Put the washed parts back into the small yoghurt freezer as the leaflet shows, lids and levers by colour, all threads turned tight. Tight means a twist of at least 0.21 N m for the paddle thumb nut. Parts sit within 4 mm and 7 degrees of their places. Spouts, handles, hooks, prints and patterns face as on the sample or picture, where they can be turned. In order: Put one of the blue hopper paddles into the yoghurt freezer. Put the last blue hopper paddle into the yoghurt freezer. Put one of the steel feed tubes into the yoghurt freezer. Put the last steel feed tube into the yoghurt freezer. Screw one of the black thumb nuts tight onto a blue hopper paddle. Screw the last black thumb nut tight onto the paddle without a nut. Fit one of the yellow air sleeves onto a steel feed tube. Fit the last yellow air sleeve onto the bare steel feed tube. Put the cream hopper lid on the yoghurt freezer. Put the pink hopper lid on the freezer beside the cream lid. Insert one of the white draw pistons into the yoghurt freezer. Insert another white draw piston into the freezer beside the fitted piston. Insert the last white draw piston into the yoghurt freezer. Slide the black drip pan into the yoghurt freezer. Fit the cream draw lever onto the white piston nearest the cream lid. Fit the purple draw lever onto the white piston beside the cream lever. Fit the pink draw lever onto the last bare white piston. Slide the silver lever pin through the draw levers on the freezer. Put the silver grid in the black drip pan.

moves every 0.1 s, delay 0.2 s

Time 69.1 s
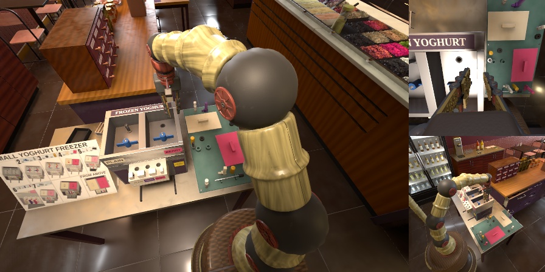C555 R469640386498600501597501523030e520539299

R528546500
R517554500500501499500
R510556499
R505557499
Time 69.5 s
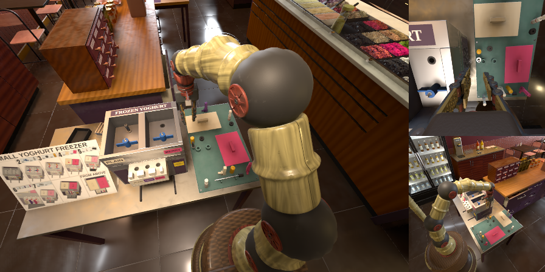C555 R482661387499600500598501521030e522542302

R503556498
R501554499
R500552498
R500542499
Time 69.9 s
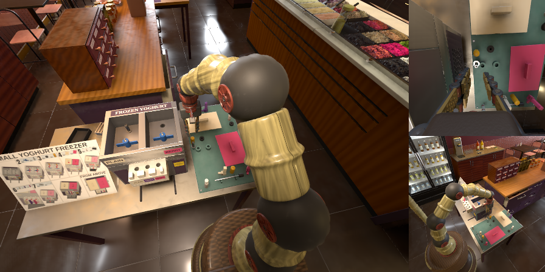C555 R483681387500600500598500521030e519549310

R500530499
R501514499
R501504499
hold
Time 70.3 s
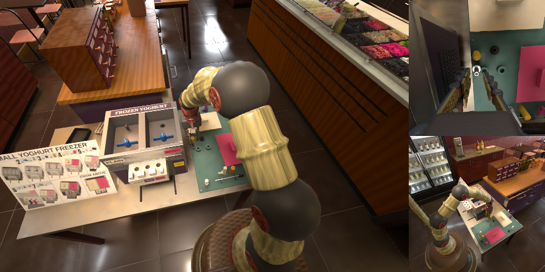C555 R483695386500600500598500521030e516555316

hold
R501499499
hold
hold
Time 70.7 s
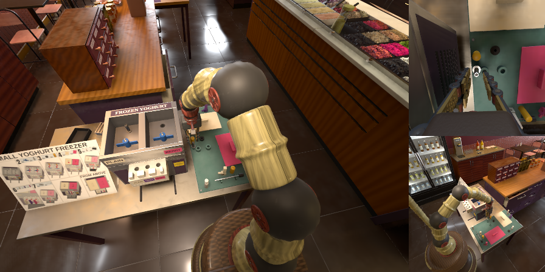C555 R483695387500600501598500521030e516555316

hold
R501499499
hold
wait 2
R500506499
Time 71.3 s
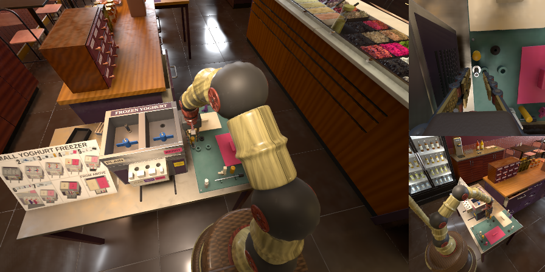C555 R483695387500600501598500521030e516555316

R500514499
R501521499
R501520500500500501500
R501519498
R501515499
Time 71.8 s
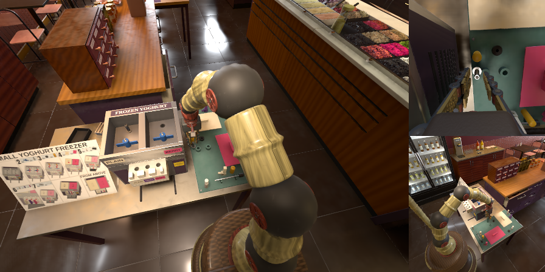C555 R483702387500600500598500521030e514559319

R501508499
hold
hold
hold
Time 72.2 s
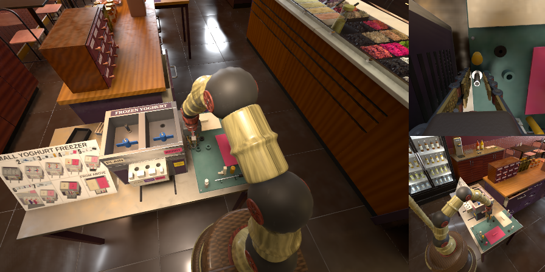C555 R483708387499600500598501521030e514561321

hold
R501499499500500500470
hold
hold
hold
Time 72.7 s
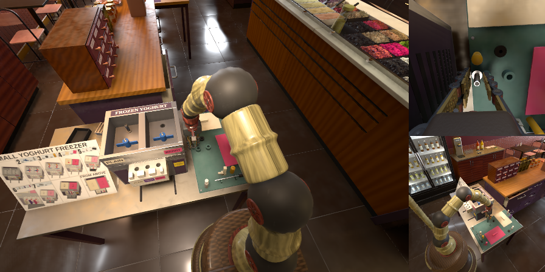C555 R483708386499600500598501521030e514561321

hold
hold
hold
hold
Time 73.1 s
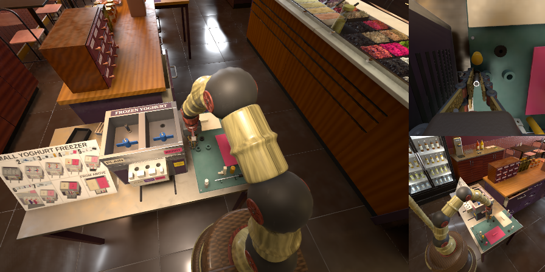C555 R483708386499600500598501521012e514561321

hold
hold
hold
hold
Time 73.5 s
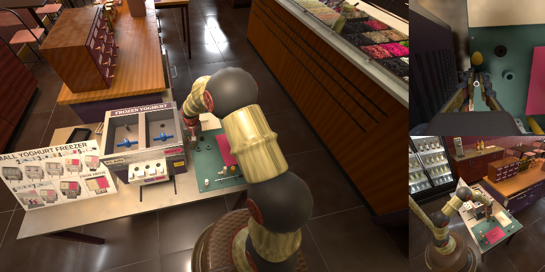C555 R483708386499600500598501521011e514561321

hold
R501485500
R501471500
R501454500
R501447499
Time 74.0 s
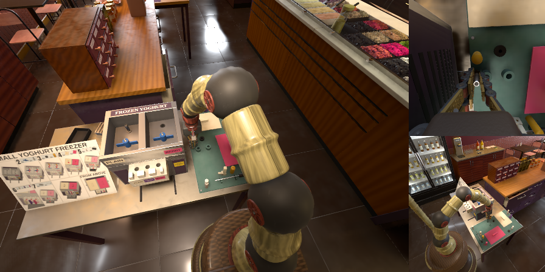C555 R483703386499600501598501521011e515559319

R499441500
R498440500
R497440501
R497440501
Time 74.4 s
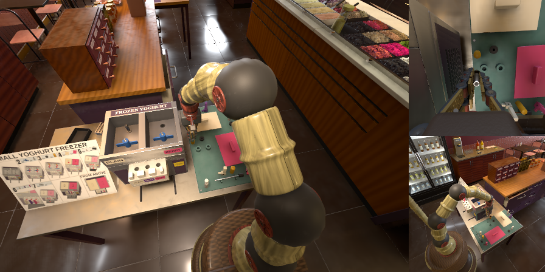C555 R482681387499600501598501521011e519549310

R496440501
R495440501
R493440500
R489442500
